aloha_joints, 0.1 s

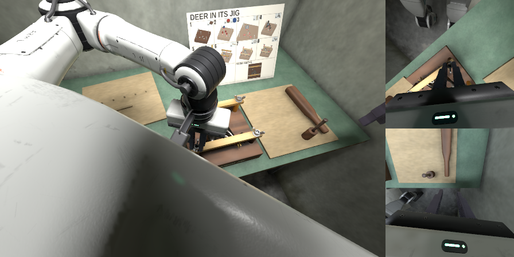R joints 100 24 -117 43 -67 83 -23, 629 -298 163, 0 0 -100, 61 -79 0, 44. L joints 83 40 -89 134 -96 91 -69, 298 123 126, 0 0 -100, -29 96 0, 16. Torso joints 366. Base. Head 31 59. Camera 128 35 540, 44 27 -86, 52 -86 0
[1.455, 0.694, -1.560, 2.337, -1.680, 1.586, -1.211, 0.13, 1.752, 0.426, -2.035, 0.743, -1.175, 1.441, -0.407, 0.34, 0.366, 0.000, 0.000, 0.000, 0.542, 1.027]

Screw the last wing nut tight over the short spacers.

[1.455, 0.696, -1.567, 2.335, -1.685, 1.580, -1.388, 0.00, 1.751, 0.424, -2.034, 0.739, -1.174, 1.443, -0.409, 0.34, 0.366, 0.000, 0.000, 0.000, 0.540, 1.027]
